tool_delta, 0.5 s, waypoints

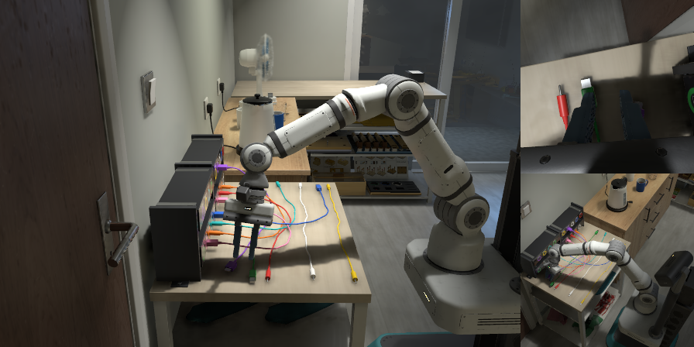R -43 560 940, -13 93 -33, -98 -9 15, 25. Base. Camera 624, 0 36 93, 100 1 0

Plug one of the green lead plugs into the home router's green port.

R485478520516519489500 B500500500
